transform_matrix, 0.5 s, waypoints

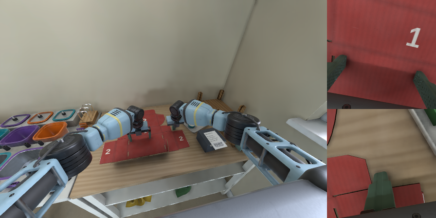R 608 -190 874, 18 0 -98, 1 -100 0, 0. L 566 44 875, 0 0 -100, 2 -100 0, 109. Base. Camera 101 -16 1450, 78 -15 -61, -19 -98 0
right matrix: 0.984 0.009 0.180 0.608 0.009 -1.000 -0.001 -0.190 0.180 0.003 -0.984 0.874; gripper: 0.000
left matrix: 1.000 0.015 0.002 0.566 0.015 -1.000 0.000 0.044 0.002 0.000 -1.000 0.875; gripper: 0.109
base: 0.000 0.000 0.000

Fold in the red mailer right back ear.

right matrix: 0.984 0.017 0.180 0.613 0.017 -1.000 0.001 -0.180 0.179 0.003 -0.984 0.870
left matrix: 1.000 0.008 -0.005 0.565 0.008 -1.000 0.007 0.045 -0.005 -0.007 -1.000 0.856; gripper: 0.110
